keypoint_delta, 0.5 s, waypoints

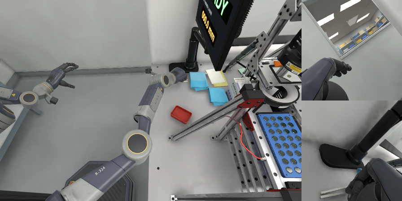R 102 652 569, 20 95 24, 62 -31 72, 0, tips 21 44 80, 17 47 124, 6 44 75, -10 40 66, -23 39 60. L -467 579 570, 32 71 63, -31 71 -64, 96, tips 15 12 123, 21 -106 124, 4 -106 125, -13 -107 122, -28 -104 102. Camera 666, -6 83 56, 100 8 0

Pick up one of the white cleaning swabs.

R460503498499500500499500500t500500500i500500500m500500500r500500500l500500500 L500500500
